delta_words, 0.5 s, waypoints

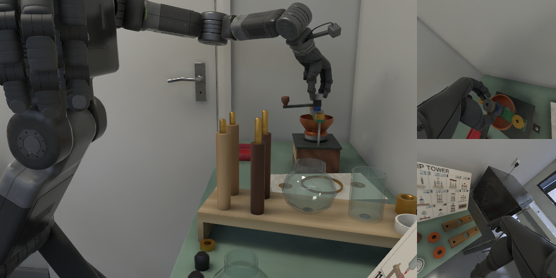R -111 29 278, 0 100 0, 36 0 -93, 96, tips 15 -12 123, 21 106 124, 4 106 125, -13 107 122, -28 104 102. L 305 151 1004, 1 100 -1, -72 0 -69, 34, tips 15 -22 124, 24 -71 125, 6 -72 125, -10 -40 66, -21 -39 59. Base. Camera 377, -1 26 96, 100 3 0

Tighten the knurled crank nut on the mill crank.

R right 1 near 1 L near 1 ccw 50 tipleft 1 close 6t500496500i500503500m501505500r500500500l500500500
